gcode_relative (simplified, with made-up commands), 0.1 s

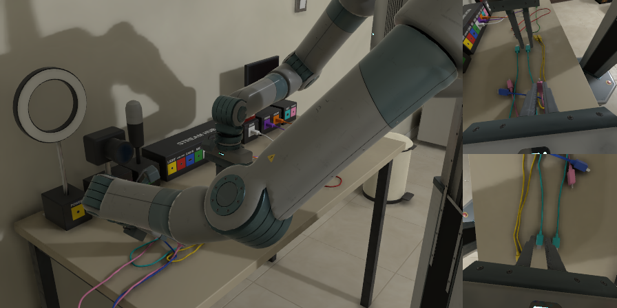R 418 -239 789, 4 4 -100, 73 -69 0, 27. L 522 -59 807, -45 -54 -71, -77 63 1, 15. Base. Camera 397 848 1425, 1 -91 -41, -100 -1 0

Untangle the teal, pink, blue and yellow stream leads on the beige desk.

T1 G91 G1 X0.0 Y0.0 Z9.4 A0.0 B0.0 C0.0 S31.4
T2 G91 G1 X0.0 Y0.0 Z0.0 A0.0 B0.0 C0.0 S11.9
